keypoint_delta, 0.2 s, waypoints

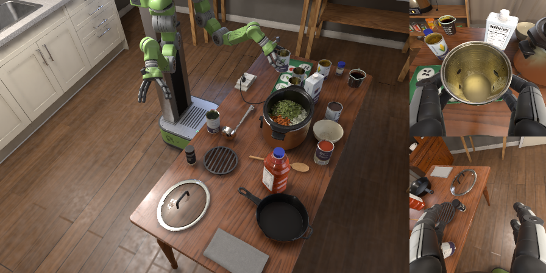R -324 992 1127, 4 70 -72, -95 24 18, 126, tips 18 -74 147, 18 74 147, -18 74 147, -18 -74 147. L 370 1111 1514, 67 64 -38, -49 0 -87, 59, tips 19 36 146, 18 -39 146, -18 -42 146, -18 39 146. Base. Camera 1296, -6 75 66, 100 8 0

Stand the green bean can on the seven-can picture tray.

R500501499502499501501499499t500500500i500500500m500500500r500500500 L516546484506500513493500488t500483496i500527494m500527495r500475495 B500501500
